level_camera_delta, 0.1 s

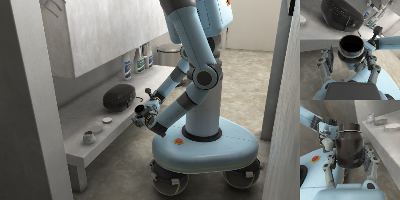R -43 655 1263, -34 12 -93, -91 23 36, 69. L -50 630 1261, -32 22 92, 78 -50 39, 90. Camera 657, -1 40 92, 100 3 0

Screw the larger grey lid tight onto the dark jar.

R500500500500500500487 L500499497
